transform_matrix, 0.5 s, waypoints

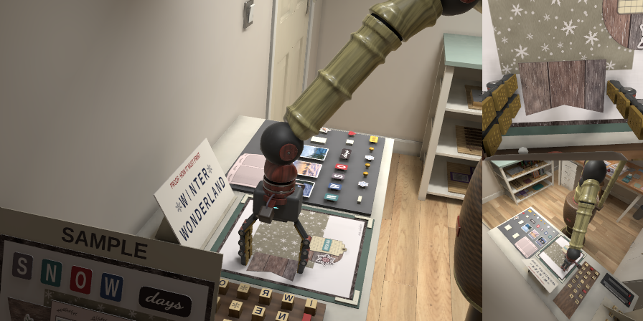R 596 336 16, 0 -1 -100, -100 1 0, 106. Base. Camera 415 1258 729, 24 -86 -45, -96 -29 4
matrix: -0.009 -1.000 -0.005 0.596 -1.000 0.009 -0.007 0.336 0.007 0.005 -1.000 0.016; gripper: 0.106
base: 0.000 0.000 0.000

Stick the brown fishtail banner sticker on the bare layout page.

matrix: -0.009 -1.000 -0.006 0.591 -1.000 0.009 -0.008 0.336 0.008 0.006 -1.000 0.026; gripper: 0.092
